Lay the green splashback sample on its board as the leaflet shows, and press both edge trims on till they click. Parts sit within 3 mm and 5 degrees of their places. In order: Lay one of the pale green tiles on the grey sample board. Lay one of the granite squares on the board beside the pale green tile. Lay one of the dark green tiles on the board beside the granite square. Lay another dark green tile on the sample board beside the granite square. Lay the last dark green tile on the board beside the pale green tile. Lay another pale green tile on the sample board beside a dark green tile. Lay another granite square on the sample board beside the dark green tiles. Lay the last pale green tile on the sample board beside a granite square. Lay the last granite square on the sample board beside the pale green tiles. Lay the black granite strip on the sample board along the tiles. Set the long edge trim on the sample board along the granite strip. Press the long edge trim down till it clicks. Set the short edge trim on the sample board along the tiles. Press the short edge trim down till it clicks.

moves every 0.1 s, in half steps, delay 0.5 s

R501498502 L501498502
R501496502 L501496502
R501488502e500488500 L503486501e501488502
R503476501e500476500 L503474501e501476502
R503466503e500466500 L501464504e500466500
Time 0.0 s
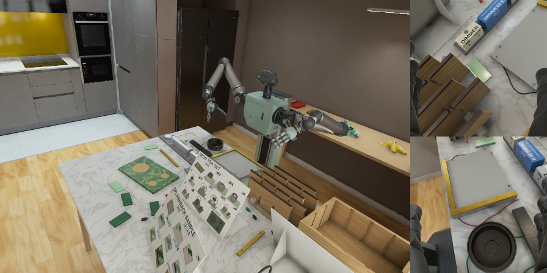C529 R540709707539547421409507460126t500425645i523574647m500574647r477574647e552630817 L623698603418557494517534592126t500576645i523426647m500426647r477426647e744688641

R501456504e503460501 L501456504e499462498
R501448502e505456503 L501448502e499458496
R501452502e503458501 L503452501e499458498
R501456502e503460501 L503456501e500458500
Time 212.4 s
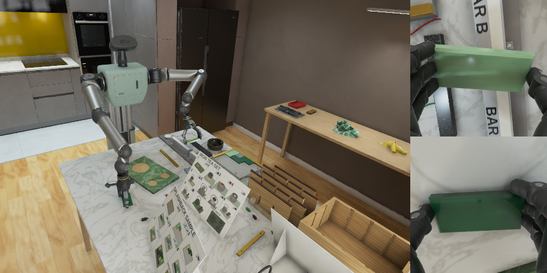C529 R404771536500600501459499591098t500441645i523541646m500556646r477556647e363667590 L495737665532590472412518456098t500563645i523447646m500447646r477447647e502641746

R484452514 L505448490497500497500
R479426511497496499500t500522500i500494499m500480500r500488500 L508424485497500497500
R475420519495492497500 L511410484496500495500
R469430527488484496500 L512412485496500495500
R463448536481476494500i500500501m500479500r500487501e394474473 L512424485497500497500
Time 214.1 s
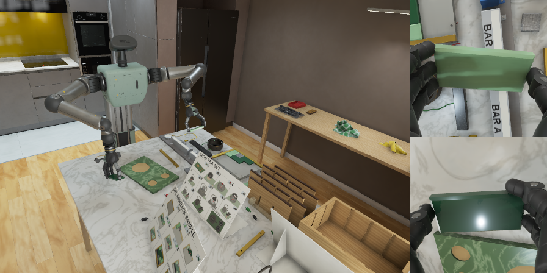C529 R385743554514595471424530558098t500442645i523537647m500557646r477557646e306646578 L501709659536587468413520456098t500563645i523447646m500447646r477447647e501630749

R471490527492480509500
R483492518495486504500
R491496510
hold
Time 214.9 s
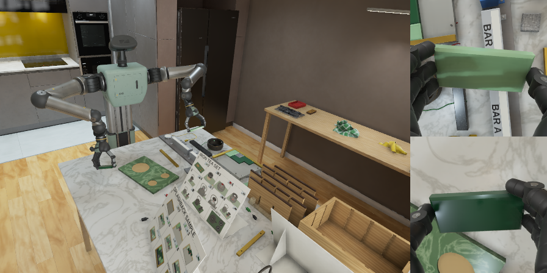C529 R369737568518591462405526517098t500442645i523537647m500557646r477557646e287644584 L500709659536587468413520456098t500563645i523447646m500447646r477447647e501630749

B495512500
B492519500
B489525500
B487532500
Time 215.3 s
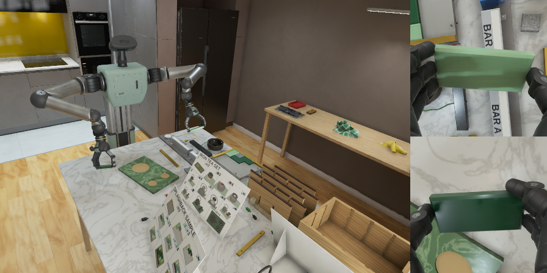C529 R368737569519591462405526517098t500442645i523537647m500557646r477557646e287644584 L500709659536587468413520456098t500563645i523447646m500447646r477447647e501630749

Ri500500499m500478500r500486501 B485537500
B483542500
B480547500
B479551500
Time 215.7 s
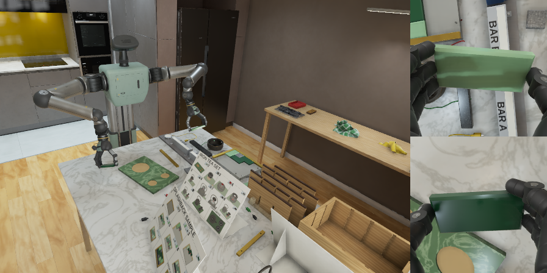C529 R371738574519591462405527517098t500442645i523537647m500557646r477557646e289644589 L503709664536587468413520456098t500563645i523447646m500447646r477447647e503630753

B477555500
B476559500
B474562500
B474564500
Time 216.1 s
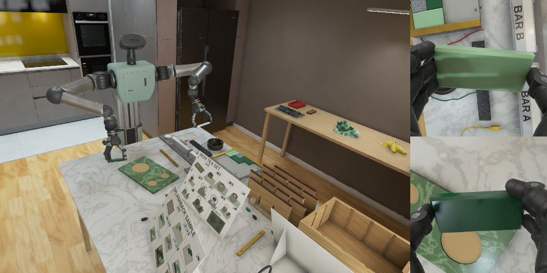C529 R381738590519591462405527517098t500442645i523537646m500557646r477557646e298644603 L513709680536587468413520456098t500563645i523447646m500447646r477447647e512630768

B473565500
B473567499
B473566499
B473565500
